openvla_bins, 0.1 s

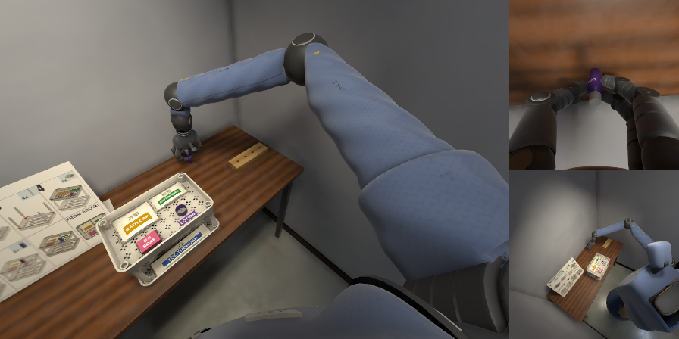R -333 -77 960, -20 45 87, -81 42 -41, 22, tips 0 -23 176, 15 21 178, -15 22 178. Base. Head -15 47. Camera 705, 0 -68 -73

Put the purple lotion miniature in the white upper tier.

128 128 127 128 128 128 36 128 128 128 128 131 128 128 131 128 128 128 128 128 128
